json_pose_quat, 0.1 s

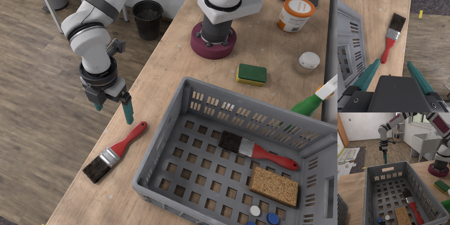R 238 -433 125, 1 -4 -100, -73 -68 1, 80. Camera 532 -412 602, -45 20 -87, 38 93 2
{"arm": {"position": [0.238, -0.433, 0.125], "rotation": [0.014, 0.917, -0.398, 0.013], "gripper": 0.080}}

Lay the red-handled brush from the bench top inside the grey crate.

{"arm": {"position": [0.263, -0.455, 0.110], "rotation": [0.019, 0.881, -0.473, 0.023]}}
